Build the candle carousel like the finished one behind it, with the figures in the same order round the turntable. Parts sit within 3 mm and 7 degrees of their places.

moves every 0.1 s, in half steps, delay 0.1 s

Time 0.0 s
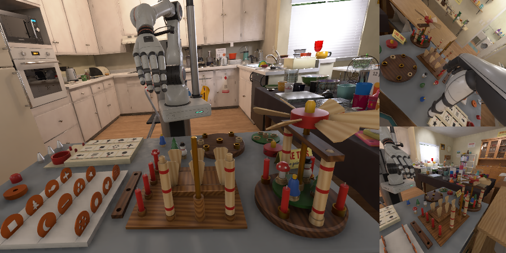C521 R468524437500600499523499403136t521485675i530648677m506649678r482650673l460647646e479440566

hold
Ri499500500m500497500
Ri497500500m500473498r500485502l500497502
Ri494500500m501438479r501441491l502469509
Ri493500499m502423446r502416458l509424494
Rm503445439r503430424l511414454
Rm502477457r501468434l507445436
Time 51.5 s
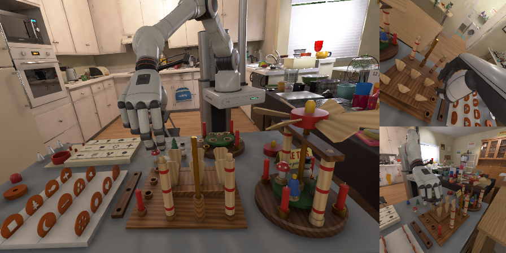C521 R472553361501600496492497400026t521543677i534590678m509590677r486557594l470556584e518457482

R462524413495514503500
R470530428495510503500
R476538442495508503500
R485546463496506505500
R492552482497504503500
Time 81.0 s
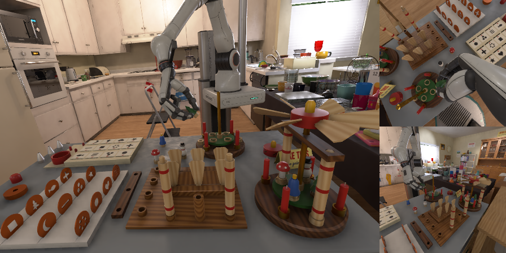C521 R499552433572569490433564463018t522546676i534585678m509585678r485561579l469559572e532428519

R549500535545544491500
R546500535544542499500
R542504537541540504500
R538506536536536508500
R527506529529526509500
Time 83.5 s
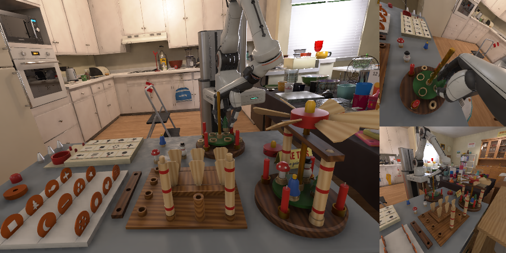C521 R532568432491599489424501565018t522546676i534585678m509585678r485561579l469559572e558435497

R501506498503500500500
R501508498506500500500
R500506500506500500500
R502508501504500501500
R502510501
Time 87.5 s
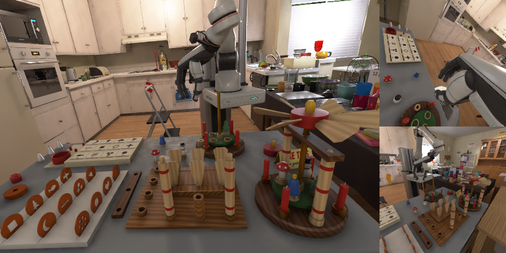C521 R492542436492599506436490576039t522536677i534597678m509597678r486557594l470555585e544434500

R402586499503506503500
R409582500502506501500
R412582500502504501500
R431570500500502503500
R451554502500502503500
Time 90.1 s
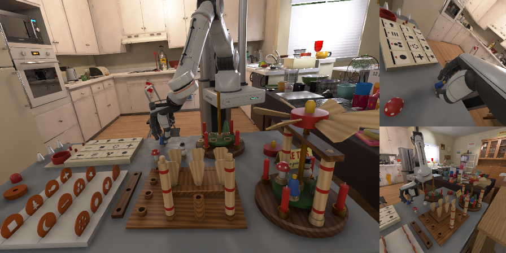C521 R463581438491599510440487579027t521542676i534590678m509590678r486557594l470555585e525455480

Rt500503500i500496500m500495500
Rt500503500i500496500m500495500
Rt500503500i500496500m500495500
Rt500503500i500496500m500495500
Rt500504500i500496500m500495500
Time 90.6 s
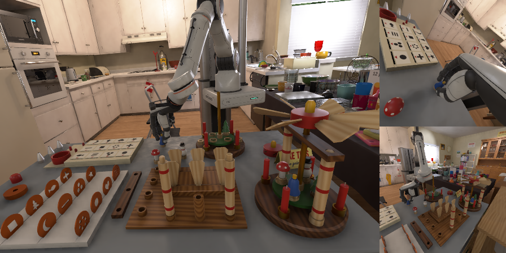C521 R463581438491599510440487579016t522546676i534583678m509583678r486557594l470555585e525455480

Rt500499500i500496500m500500499
Ri500495500m500501499
Rt500505499i499499500m500497499r500500499l500500499
Rt501510498i499499499m500494499r500500496l501500496
R500496503t500508498i499501499m500496499
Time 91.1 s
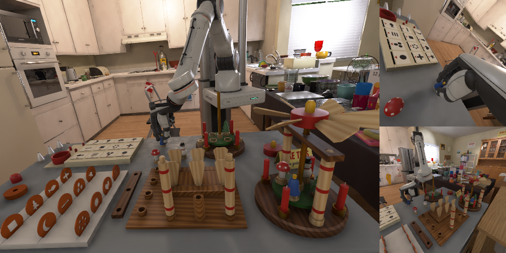C521 R463581438491599510440487579013t521546677i534580678m509581678r486557594l470555585e525455480

R500478503500502500500i499498498m500496498r500500496l501501496
R500456503499506502500t500507498i499497499m499495498r500500496l501501496
R503428503499512502500t500508498r500500496
R503404505500518500500r500501496l501501497
R505386512501528498500t500509498i500496499r500501496l500501497
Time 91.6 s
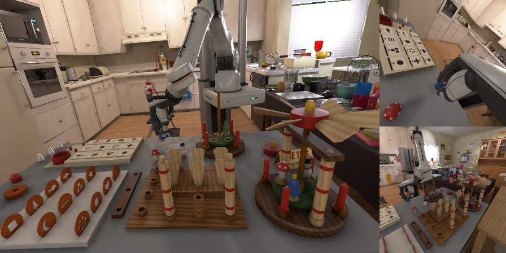C521 R463570438491599510445487582012t522547676i533581678m509581678r486557587l470556578e527449484

R508378521501536498500t500510498m500494498r500501496l500501497
R515382532501540498500t500511497i499495498m500494497r499501496l500501497
R523390544503542500500l500501497
R531416559503540500500r499502498
R536440571501540498500i499496499r500502498l500501498
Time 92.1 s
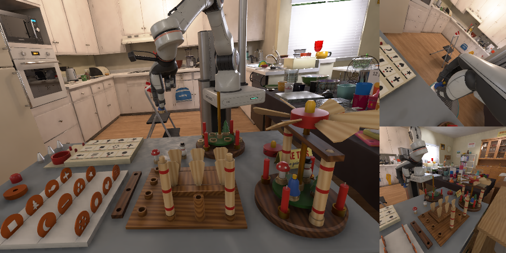C521 R467539446496599512476487596011t522548677i533580677m509580678r486558581l469558573e528441495

R536470569501534498500
R528490556503526500500r500502499
R523504544503518500500
R519506536501516498500
R528508541501520498500t499509498i499497499
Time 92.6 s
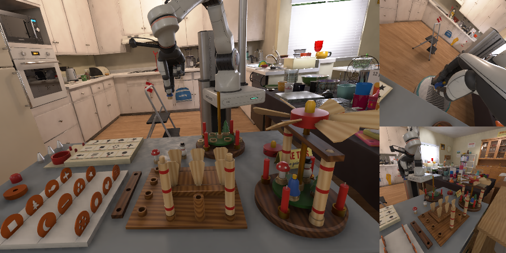C521 R475534461498599512500488599011t522548676i533581678m509581678r486561580l469559572e530435503

R544512550501528498500t499508498m500495498
R571514552501536498500t499507498i500498499
R596514545501542498500t499509497i500497499
R615512524501544498500t499510497m500494498
R622510501501544498500t499511497i499496499m500493497
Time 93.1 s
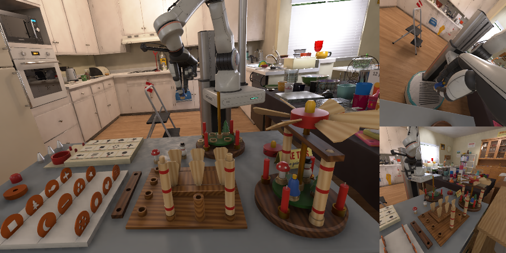C521 R493538472502599512531488594012t522548676i534581678m509581678r486561580l469559572e535430511

R614506483503540497500
R596502473501532496500
R575500472498522496500
R554500478498516496500
R541500483498512496500
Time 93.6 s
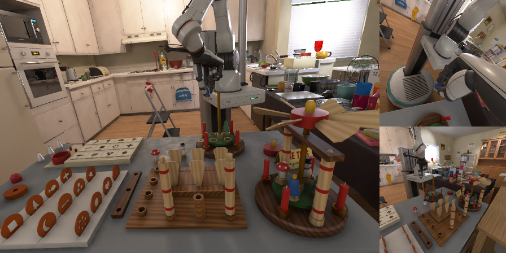C521 R519539467506599512557487581012t522548677i534580678m509581678r486561580l469559572e539429511

R538500480497510497500
R555498471498510499500
R571496459498510499500t499510497i499498499
R583494442t499511497i499497499m499493497
R586490426
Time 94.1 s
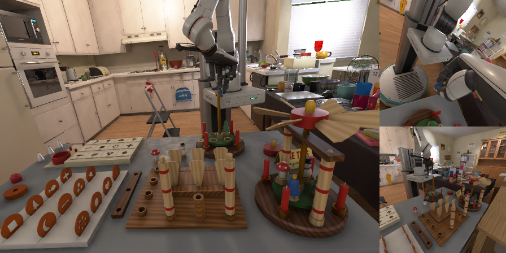C521 R534539458507599511565487575012t522548676i533581678m509581678r486561580l469559572e542430507

R564484418
R537478418
R507478429
R486480440
R477484459
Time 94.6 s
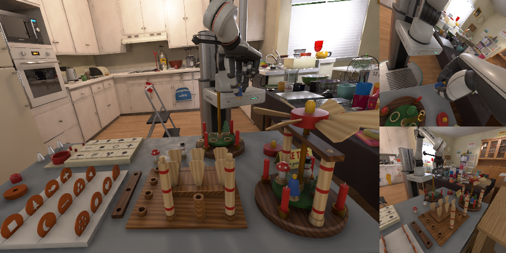C521 R546534437508599511564487575012t521548676i533581678m509581678r486561580l469559572e543437494

R477488472
R471494469
R463500457t499507498i500498499m500494497
R457522452
R459550453t499509498
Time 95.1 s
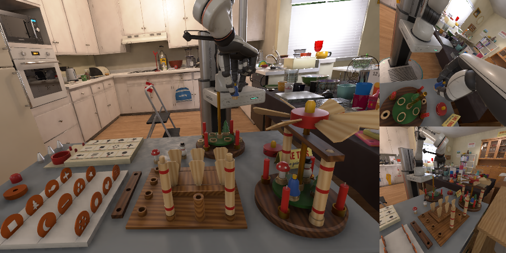C521 R538533426509599510564487575012t521548677i534581678m509581678r486561580l469559572e538445485

R468582464t499510497i499497499m500493497
R477602475t499511497
R485604487
R491594495
R498566499
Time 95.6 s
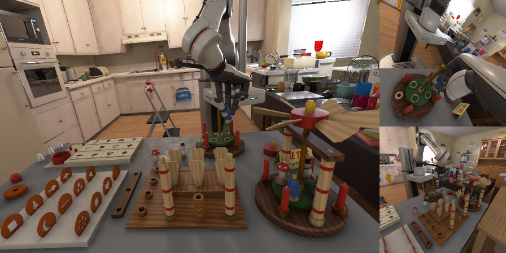C521 R531557418509599511564486575012t521548677i533580678m509580678r486561580l469559572e534459474

R502544501497500500500
R500520503
hold
R500498503
hold
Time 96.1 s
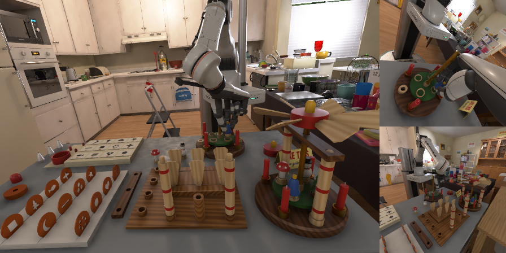C521 R530565418509599511565486575012t521548677i533580678m509580678r486561580l469559572e533461472

hold
R500502503497500500500
R500508503496500502500
R502508504495500503500
R503506503494500500500
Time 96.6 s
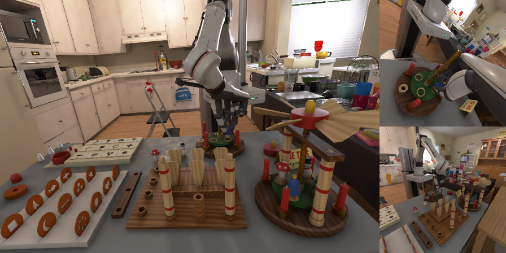C521 R531567418507599508565489575012t521548677i533580678m509580678r486561580l469559572e534460473

R500508503
R500510503
R500510503
R502508501499500502500
hold
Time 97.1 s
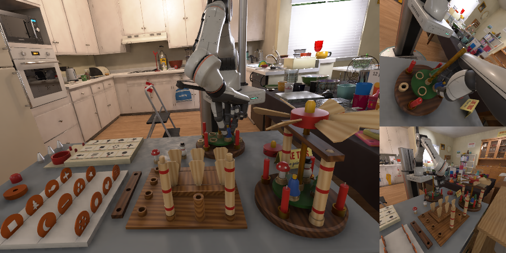C521 R531570418507600506565490576012t521548677i533580678m509580678r486561580l469559572e533460473

hold
hold
hold
hold
hold
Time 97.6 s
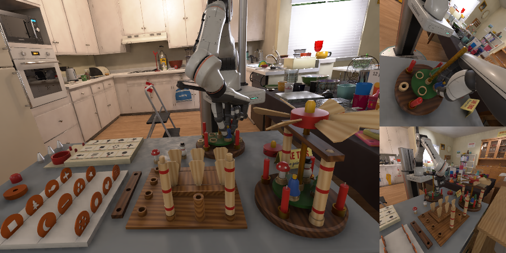C521 R531570418507600506565491576012t521548677i533580678m509580678r486561580l469559572e534460473

hold
hold
hold
hold
Rt499510497i500498499
R500500503t500505499i500499500m500496499
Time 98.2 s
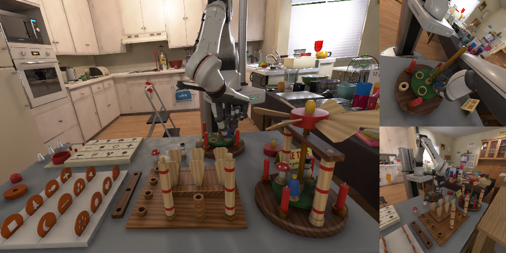C521 R531570418507600506565491576012t521548677i533580678m509580678r486561580l469559572e534460473

Rt500499500i500501500m500501500
hold
Rt500498500i500502500m500502500
Rt500498500i500502500m500502500
R499494502t500497500i500504500m500503500
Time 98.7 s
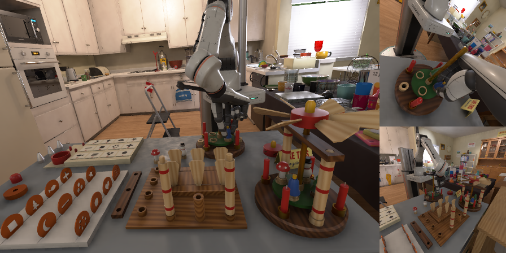C521 R531570418507600506565491576016t521545677i534582678m509583678r486561580l469559572e534460473

R499478502t500492500i500510500m500511500r500500504l500499502
R498460499t500494500i500510501m500511500r500499506l501497508
R497448497r500495507l500498506
R497440497i500503500r500497508l501497505
R502424494r499501505l501498504
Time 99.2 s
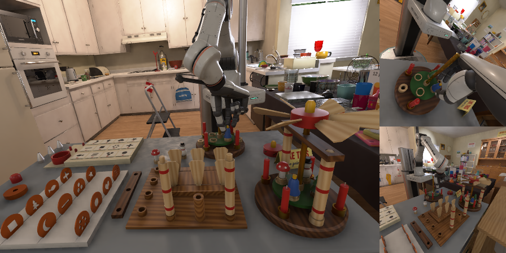C521 R530561417507600506565491576034t521538677i534593678m509594678r486558587l469557578e534456476

R509410492500498500500r500501505l501498504
R525402490486482501500r500500503l501500503
R538404490472466502500l501500502
R545414494468456504500r500499501l500501502
R542430494469456502500
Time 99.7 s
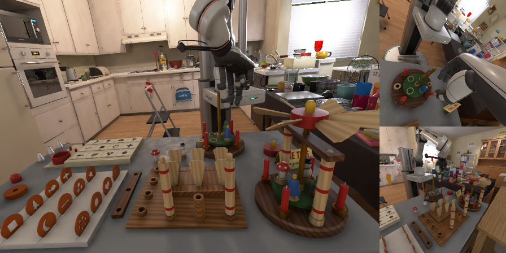C521 R536537414506599492551503586035t521538677i534594678m509595678r486558593l470555583e542443487

R534450495475462502500l500501501
R525464496483470501500
R520472496486476501500
R517474496486478501500
R514468496483474501500
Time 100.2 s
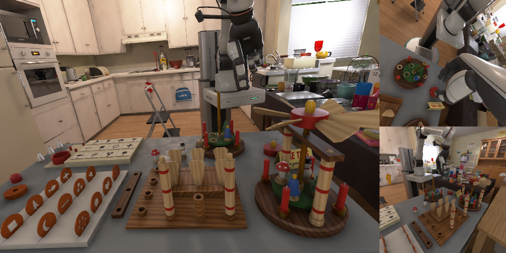C521 R544525411510596474521523595035t521538677i534594678m509595678r486557593l470556585e548435497

R508464494482470503500
R488472492482472503500
R463486491483474504500
R433504494482466505500
R412518497481456507500
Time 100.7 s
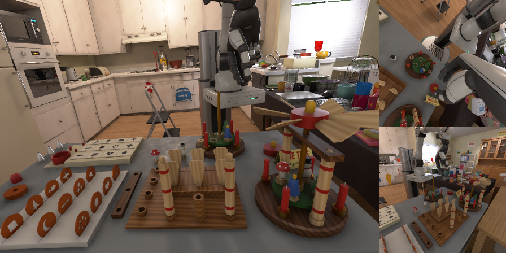C521 R540519408516591462495539592035t521538677i534594678m509595678r486557593l470556585e549431504

R402528499482448508500
R398534501485442511500
R401536501487442515500
R404538501488440516500
R406540500491440516500
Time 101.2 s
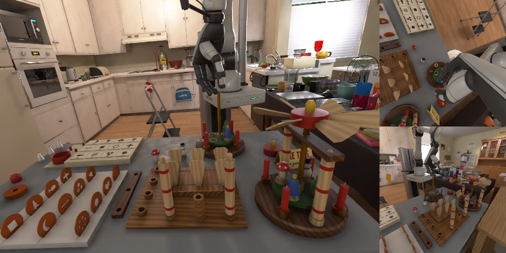C521 R514528407529587461446549569035t521538677i534594678m509595678r486557593l470556585e544429509

R409538500494442519500
R408538499496440520500
R406538498497440521500
R405540496497442524500
R405540496497442524500
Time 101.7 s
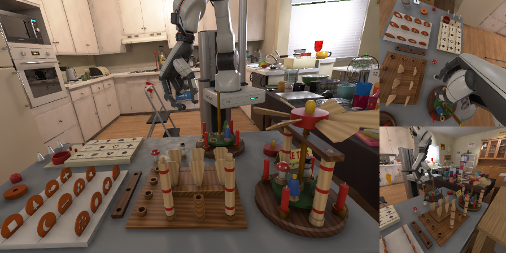C521 R489539407534591476411539525035t521538677i534594678m509595678r486557593l470556585e537431507

R403540495500444524500
R405538493502448525500
R414534491500456524500
R429526490500466521500
R454512489500478516500
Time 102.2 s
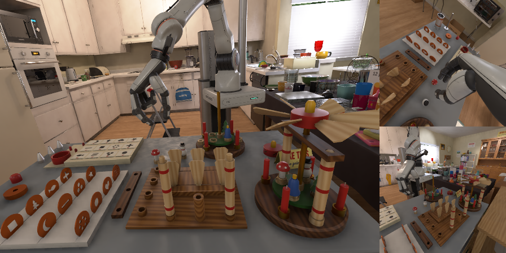C521 R463549406522597493405520478035t521538677i534594678m509595678r486557593l470556585e528436502

R478506486498486511500
R493516486501484508500
R502536489505480507500
R507560492508474507500
R510570498509472505500
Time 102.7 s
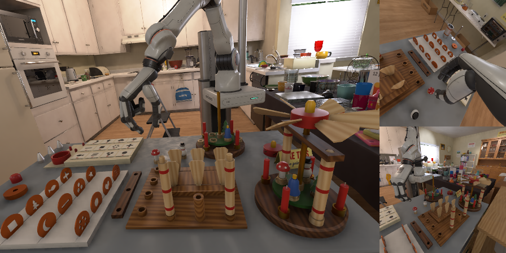C521 R458556402515599499409513460035t521538677i534594678m509595678r486557593l470556585e525440497

R510562501507480504500
R509544502503488503500
R505520504502496501500
hold
R502496501
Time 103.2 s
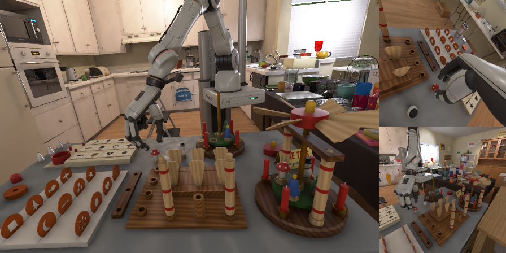C521 R460569403512599507415514449035t521538677i534594678m509595678r486557593l470556585e523444493

hold
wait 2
R503510503t500496500i500504500m500504500
R505524504
R508536507
R506536505
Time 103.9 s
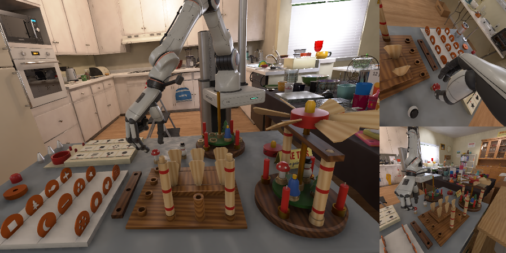C521 R460573403512599507415514449042t521535677i534598678m509598678r486557593l470556585e522445492

R506532505i500501500
R505522504
hold
R502500501
hold
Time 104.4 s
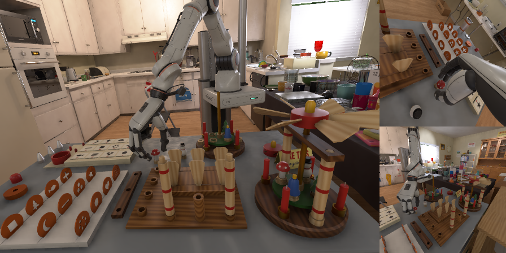C521 R461579404512599507415514449043t521534677i534599678m509599678r486557593l470556585e521447490

hold
Rt500506500i500495500m500494500
R500500503
R500498503t500506500i500495500m500494500
Rt500505500i500495500m500494500
Rt500505500i500495500m500494500
